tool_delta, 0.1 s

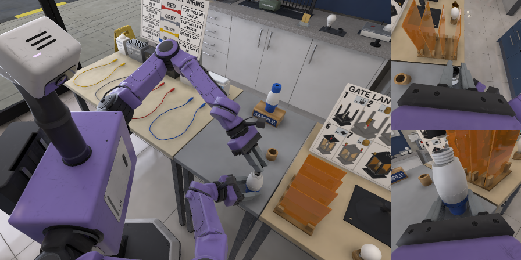R 205 740 413, 93 26 26, 27 0 -96, 52. L 205 604 413, 55 65 -52, -68 0 -73, 19. Base. Camera 769, 0 73 68, 100 0 0

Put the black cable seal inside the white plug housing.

R500500500500500500490 L498500501500500500495 B500500500
